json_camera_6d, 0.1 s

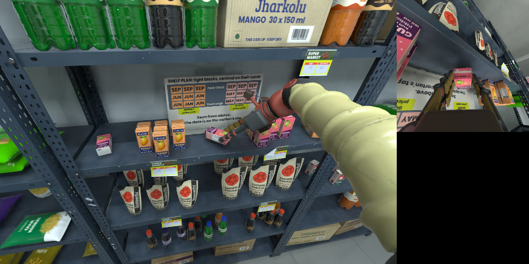R 112 12 627, -55 40 73, -58 44 -69, 45. Base. Head -10 32. Camera 397, 0 -85 -53
{"arm": {"position": [0.112, 0.012, 0.627], "rotation": [0.595, 0.803, 0.010, -0.581, 0.439, -0.685], "gripper": 0.045}, "base": [0.000, 0.000, 0.000], "head": [-0.174, 0.559]}

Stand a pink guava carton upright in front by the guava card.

{"arm": {"position": [0.115, 0.003, 0.620], "rotation": [0.619, 0.785, 0.037, -0.563, 0.476, -0.676], "gripper": 0.036}, "base": [0.000, 0.000, 0.000], "head": [-0.176, 0.561]}
